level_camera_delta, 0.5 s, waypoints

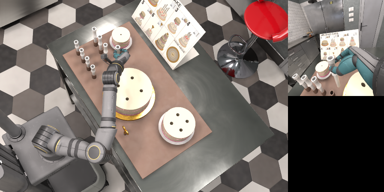R -13 1312 766, -35 58 74, 90 0 43, 5, tips 13 27 104, 13 51 105, 6 37 54. Base. Camera 1570, 8 92 38, 100 -8 0

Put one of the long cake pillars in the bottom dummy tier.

R572487430500500500495t500509498i501492498m500500499 B500500500
